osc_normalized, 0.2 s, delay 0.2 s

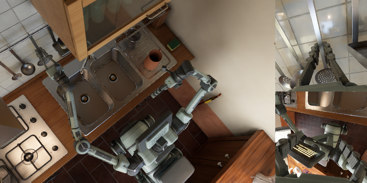R 324 -146 413, 1 48 -88, -6 -87 -48, 116. L 906 223 401, 99 0 10, 1 -100 0, 13. Camera 310 290 1548, 8 -29 -95, -64 -75 18

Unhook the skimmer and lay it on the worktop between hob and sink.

[0.000, 0.000, 0.000, 0.000, 0.000, 0.000, -1.00, -0.254, 0.021, -0.024, -0.001, 0.032, 0.002, 1.00]
